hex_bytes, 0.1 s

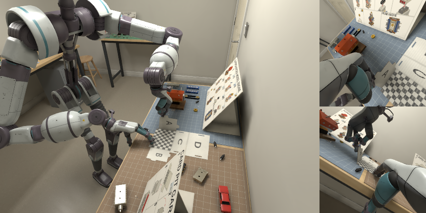R -133 718 687, 43 89 -13, 86 -45 -24, 119, tips 21 -14 152, 30 130 153, 6 131 154. L -19 647 803, -24 91 -34, -54 -42 -73, 0, tips 30 -54 100, 26 -60 154, 8 -55 93. Base. Camera 702, -3 58 81, 100 4 0

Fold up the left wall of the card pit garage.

80080080080080080015C80080080080080080080080080086687B818800800800FFF800800800800800800800800800800800800
